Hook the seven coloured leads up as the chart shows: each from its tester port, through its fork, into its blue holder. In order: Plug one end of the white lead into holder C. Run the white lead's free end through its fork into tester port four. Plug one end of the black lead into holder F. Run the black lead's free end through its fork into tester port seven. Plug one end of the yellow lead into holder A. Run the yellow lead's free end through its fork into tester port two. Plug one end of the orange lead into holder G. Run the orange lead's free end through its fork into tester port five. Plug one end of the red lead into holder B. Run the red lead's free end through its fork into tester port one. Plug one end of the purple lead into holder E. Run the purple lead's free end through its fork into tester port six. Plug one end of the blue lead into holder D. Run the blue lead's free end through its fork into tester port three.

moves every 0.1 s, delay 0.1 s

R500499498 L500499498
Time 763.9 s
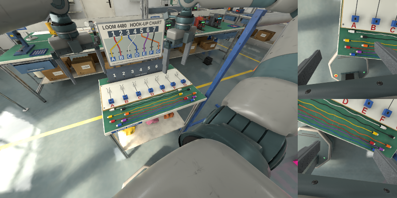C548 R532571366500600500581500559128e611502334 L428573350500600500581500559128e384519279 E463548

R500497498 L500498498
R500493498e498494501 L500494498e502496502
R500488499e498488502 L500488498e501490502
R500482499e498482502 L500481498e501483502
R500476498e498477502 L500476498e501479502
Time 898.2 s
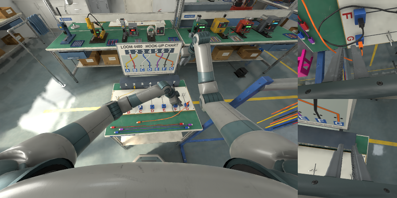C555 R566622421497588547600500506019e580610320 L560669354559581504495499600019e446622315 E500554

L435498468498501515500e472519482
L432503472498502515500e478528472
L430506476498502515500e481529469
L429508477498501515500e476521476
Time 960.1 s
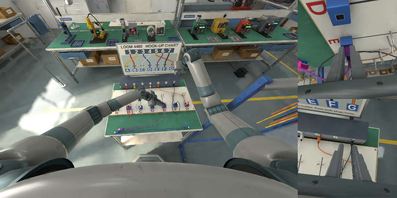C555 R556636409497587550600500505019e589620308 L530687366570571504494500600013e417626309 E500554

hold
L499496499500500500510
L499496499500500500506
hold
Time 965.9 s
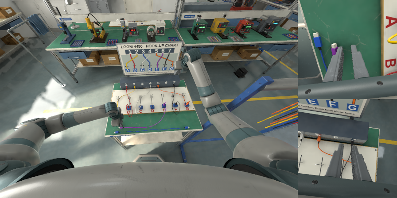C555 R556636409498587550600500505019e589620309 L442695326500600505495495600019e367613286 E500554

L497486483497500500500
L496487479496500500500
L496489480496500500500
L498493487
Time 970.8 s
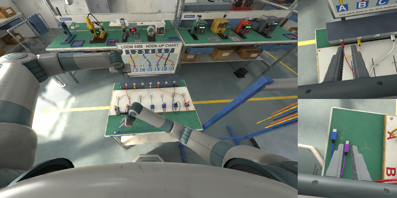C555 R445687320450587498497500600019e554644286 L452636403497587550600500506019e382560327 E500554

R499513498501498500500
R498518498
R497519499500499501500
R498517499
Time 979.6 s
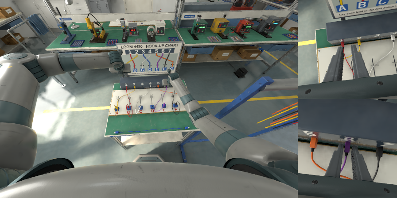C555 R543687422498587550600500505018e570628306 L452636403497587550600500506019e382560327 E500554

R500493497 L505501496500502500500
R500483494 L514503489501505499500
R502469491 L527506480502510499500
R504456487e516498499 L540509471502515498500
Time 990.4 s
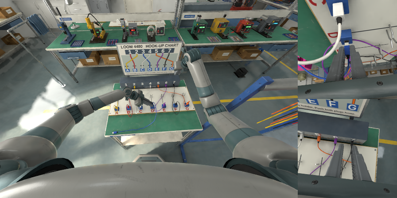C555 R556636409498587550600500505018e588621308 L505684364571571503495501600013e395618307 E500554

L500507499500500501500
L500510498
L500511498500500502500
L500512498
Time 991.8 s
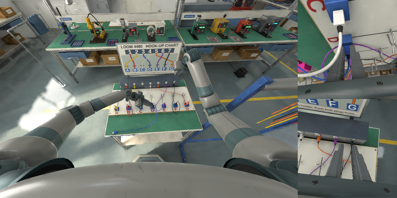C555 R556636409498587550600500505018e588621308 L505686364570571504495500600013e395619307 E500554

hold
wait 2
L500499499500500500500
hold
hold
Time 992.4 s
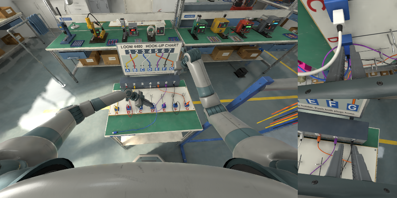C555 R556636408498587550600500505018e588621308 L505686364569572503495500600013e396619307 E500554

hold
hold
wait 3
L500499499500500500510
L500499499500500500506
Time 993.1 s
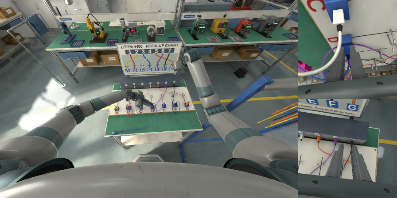C555 R556636409498587550600500505018e588621308 L505686364569572503495500600013e396619307 E500554

hold
hold
L499497498
L493487498500500499500
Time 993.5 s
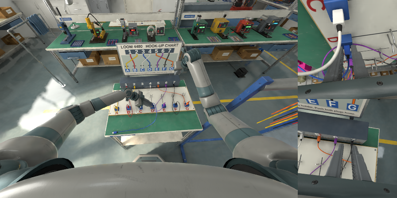C555 R556636409498587550600500505018e588621308 L505686364569572503495500600019e396619307 E500554

L485476496
L475466490500499501500
L468462480500499505500
L463464466499500510500
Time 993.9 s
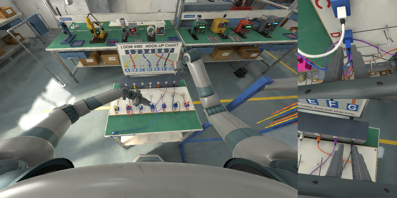C555 R556636409497587550600500506018e588621308 L498677362568573504494500600019e386614306 E500554

L461469454498500513500
L457476448498500516500
L452485446498500517500e464474488
L446495448498500518500
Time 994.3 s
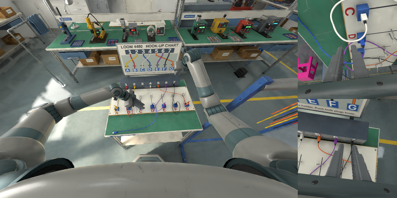C555 R556636409498587550600500506018e588621308 L486668348557582504493500600019e376607303 E500554

L443503451498500519500
L441508452497500519500
L440510453497500519500
L440511453498500519500e475485479
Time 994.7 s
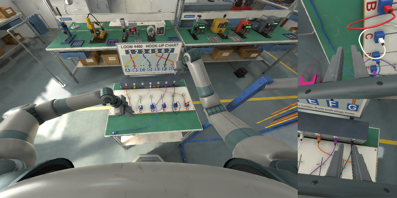C555 R556636409498587550600500506018e588621308 L466669332538592503493500600019e364600297 E500554

L440512453498500519500e477486479
L440514453498500519500e479488479
L441518457497500519500
L448529468498500517500
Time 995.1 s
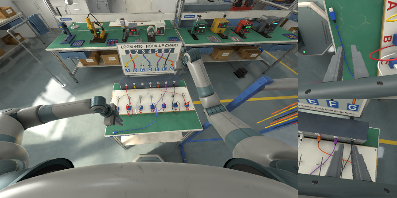C555 R556636409498587550600500505018e588621309 L443674315515599501492500600019e353594287 E500554

L458538479498500514500
L471538488499500510500
L481529495499500507500
L490517498
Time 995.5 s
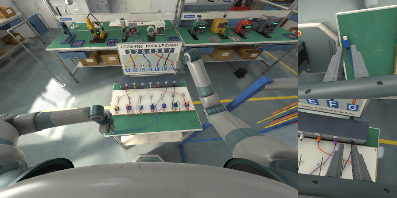C555 R556636409498587550600500505018e588621309 L431686310501600500492500600019e352597282 E500554

hold
hold
hold
hold
hold
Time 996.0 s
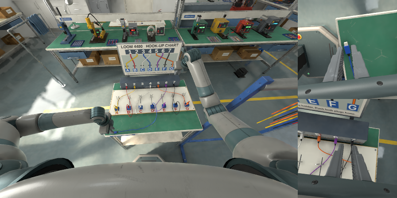C555 R556636409498587550600500505018e588621309 L429688310500600499492501600019e353598282 E500554

L501499499
L502499499
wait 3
L501505498501496500500
L501512497501493500500
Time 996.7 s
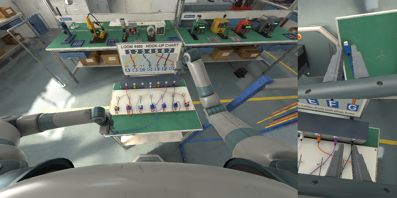C555 R556636409498587550600500505018e588621309 L430688310500600500492500600019e353598282 E500554

L501517497501493500500e505515490
L501519498500495500500e506519487
L501518498e506519487
L500516498e505516490
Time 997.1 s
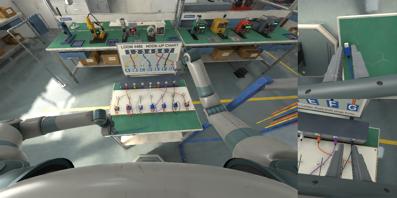C555 R556636409498587550600500505018e588621309 L430694309500600500485500599019e354603279 E500554

L500510499
hold
hold
hold
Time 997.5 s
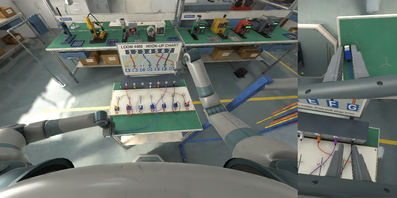C555 R556636409498587550600500505018e588621309 L430698309500600500484500599019e355607277 E500554

R500499499500500500513 L501499499500500500481
hold
hold
hold
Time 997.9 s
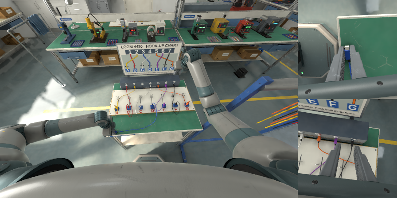C555 R556636409498587550600500505031e588621309 L430698309500600500484500599013e355607277 E500554

R500499497 L501498499
R497500493500500502500 L501489499e499501497
R493501487500500503500 L503478499501501499500e498501494
R487502478500500505500 L510465500504506497500
R482503471500500506500 L519457500508512495500
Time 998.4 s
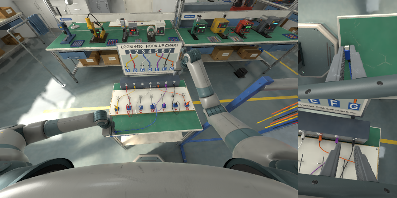C555 R555636407496587550600501505031e588622308 L430695309500600500484500599013e355607275 E500554

R478504464500500508500 L529453501512519491500
R475505460499500509500 L536452502514524489500
R473506457499499509500 L541454504516527487500
R472506457499499509500 L542456507517528486500
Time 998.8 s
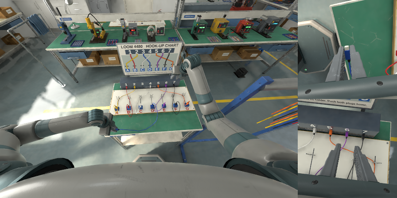C555 R548638396489586550599510505031e587629301 L439680310510599511503489599013e352603275 E500554

R472506457499500509500 L544462512517528486500
R473506457499500509500 L546468518517528486500e497490507
R473506457499500509500 L548476525517528486500e500494511
R473506457499500510500 L549483531518528485500e504496514
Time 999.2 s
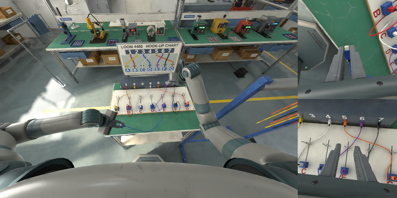C554 R536640380479584549598521506031e583639289 L455666315535591524535464587013e351600277 E500554

R473506457499500510500 L550488535518528485500
R472505456499500509500 L550491539518528485500
R472505456499500509500 L551494541517529486500
R473506457499500509500 L551495541517528486500
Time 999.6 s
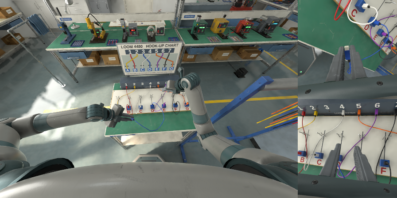C554 R528642367470582549595531505031e579644281 L470662325555579526551444565013e353600281 E500554

R474506459499499509500 L548495540517527487500
R476505462499499509500 L545495537516525487500
R478504465500500508500 L540495534514522489500e527483547
R481504468500500507500 L535496530512518490500
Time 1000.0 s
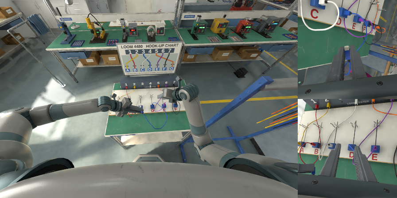C554 R517644352461578548591542505031e574651266 L489660340576562516556423530013e363597298 E500554

R482504471499500506500 L530496527511516492500
R482507475499499505500 L526497523510514493500e525515515
R481512480499500504500 L523496519508512494500e524526505
R483516487500500503500 L517497512506509495500
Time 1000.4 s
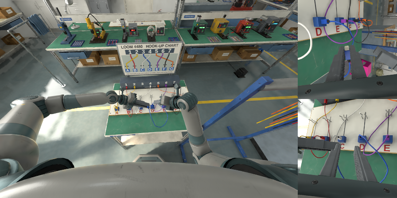C555 R510647343456576548588548505031e570654256 L499660349584553508552415510013e372599306 E500554

R488515494
R493511497 L504498502
R497506499
R499502499
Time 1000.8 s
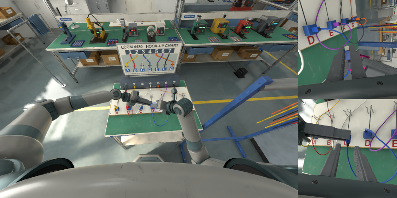C554 R506652341454575548587550505031e569656251 L503659352587550505550413503013e375603306 E500554

hold
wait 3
R502499499
hold
hold
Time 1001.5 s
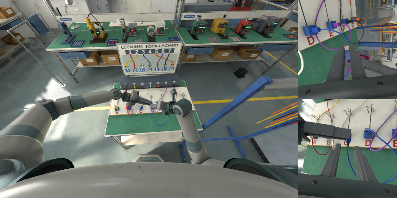C554 R506652341454575548587550505031e569656251 L503659352587550505550413503013e375603306 E500554

hold
R498505503500499500500
R495512506
R492516509
R491517510
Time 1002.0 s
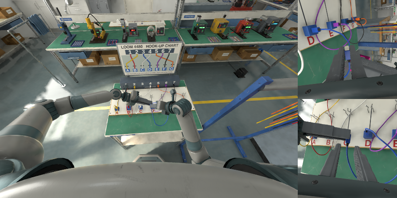C554 R505654342454575547587550506031e569656251 L503659352587550505550413503013e375603306 E500554

R491515509
R492513507
R495508504
hold
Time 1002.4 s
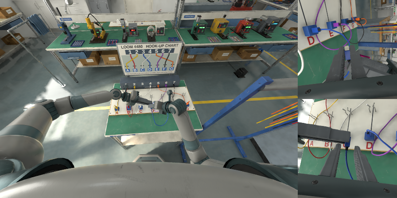C555 R502660346454575547587550506031e567656251 L503659352587550505550413503013e375603306 E500554

hold
hold
R501499499500500500468
hold
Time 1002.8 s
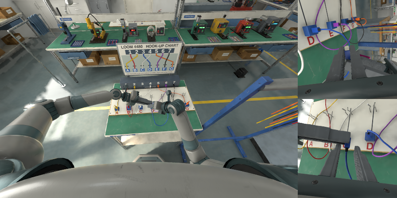C554 R502661346454575547587550506020e567656251 L503659352587550505550413503013e375603306 E500554

hold
hold
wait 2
L500499498500500500510
L500499498500500500506
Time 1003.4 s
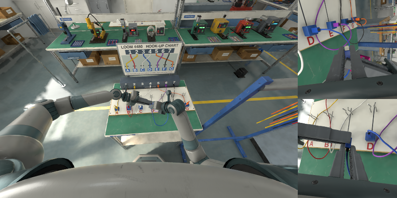C554 R501661346453575547586550506011e567656251 L503659352587550505550413503014e375603306 E500554

R501499499
hold
L496496499
L487491500
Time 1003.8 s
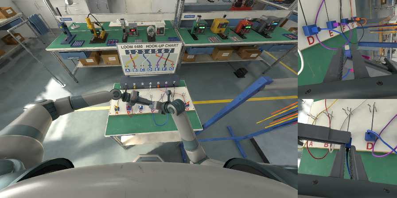C555 R502661346454575547587550506011e567656251 L502659352587550505549413504019e374603305 E500554

L473485501502500502500
L460481501504500505500
R501500505500500497500 L450482502509499511500
R503501516501500492500 L443487504515498518500
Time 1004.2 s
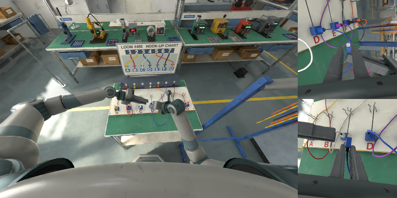C555 R502661346454575547587550506011e567656251 L493654353585552507553415501019e369599303 E500554

R505502533501500484500 L441491506519497524500
R507503550502500475500 L440492507522497527500
R508504561502501471500 L443493508522497528500
R509506566502501470500 L446493509523496528500
